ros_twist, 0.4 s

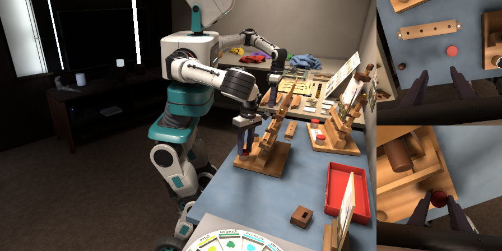R 318 -162 53, 0 0 -100, -67 -75 0, 40. L 428 228 137, -1 0 -100, -20 -98 0, 54. Base. Camera 353 -1219 669, -24 87 -43, 97 26 -1

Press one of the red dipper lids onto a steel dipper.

right_twist: {linear: {x: 0.000, y: 0.001, z: 0.001}, angular: {x: 0.00, y: 0.00, z: 0.00}}
right_gripper: {position: 0.054}
left_twist: {linear: {x: 0.000, y: 0.000, z: 0.000}, angular: {x: 0.00, y: 0.00, z: 0.00}}
left_gripper: {position: 0.054}
cmd_vel: {linear: {x: 0.000, y: 0.000}, angular: {z: 0.000}}
